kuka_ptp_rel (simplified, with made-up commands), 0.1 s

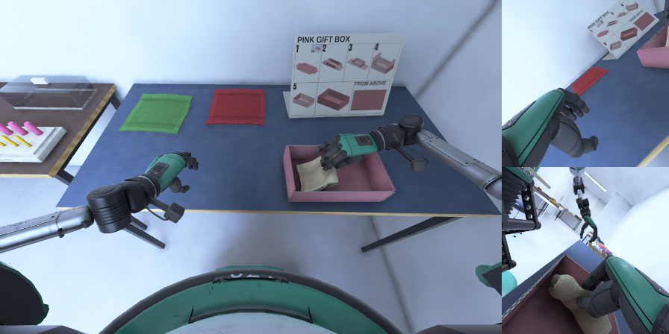R joints 39 56 -49 74 133 -80 -102, 427 -236 88, -5 48 -88, -9 87 48, 6, tips 13 30 124, 18 51 126, 3 52 126, -13 48 122, -28 88 109. L joints 11 78 -49 140 -8 -44 79, 377 170 115, 31 -14 -94, -91 25 -34, 45, tips 15 -17 124, 21 -77 125, 4 -77 125, -13 -77 122, -27 -79 109. Torso joints 303. Base. Head 0 52. Camera 104 0 566, 56 0 -83, 0 -100 0

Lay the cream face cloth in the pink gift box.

R: PTP_REL {A1 -0.02, A2 0.12, A3 -0.03, A4 -0.48, A5 -0.53, A6 -0.11, A7 -0.47}
R: GRIP(0.0)
L: GRIP(44.7)
